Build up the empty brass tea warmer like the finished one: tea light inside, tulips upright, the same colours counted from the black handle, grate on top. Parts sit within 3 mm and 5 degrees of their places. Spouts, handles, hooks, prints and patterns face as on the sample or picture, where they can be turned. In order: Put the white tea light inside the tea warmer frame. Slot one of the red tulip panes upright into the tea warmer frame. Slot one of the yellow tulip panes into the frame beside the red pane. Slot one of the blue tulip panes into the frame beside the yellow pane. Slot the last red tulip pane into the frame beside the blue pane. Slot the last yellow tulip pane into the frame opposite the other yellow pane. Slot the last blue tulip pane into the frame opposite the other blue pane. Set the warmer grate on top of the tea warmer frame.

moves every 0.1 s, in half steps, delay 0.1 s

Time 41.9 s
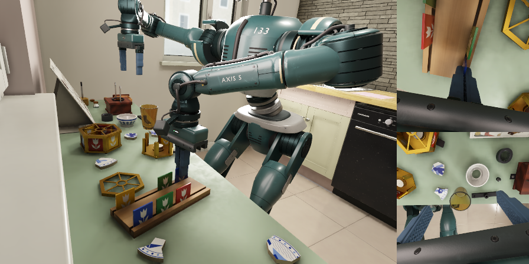C519 R442526477500600500434500575110e449481551 L496571382500600500427500569002e564497353

L498434504500504500500
L489432523500508500500
L477442547500512500500
L466468570499512499500e446478524
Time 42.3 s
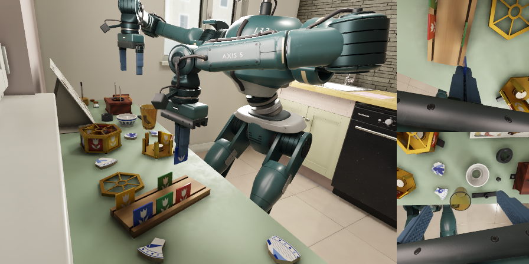C519 R442526477500600500434500575110e449481551 L495557385499600500430499572002e564492353

L461492583500510497500e429492534
L458502588500510500500e425502540
L458506588501510501500e431502543
L459506587501508501500
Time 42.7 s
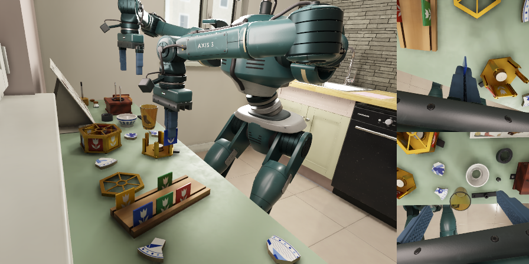C519 R442526477500600500434500575110e449481551 L486555404500600500437500577002e550489360

L458504588500508500500
L458502588500510500500
L459504587500510500500
L463504579501510501500
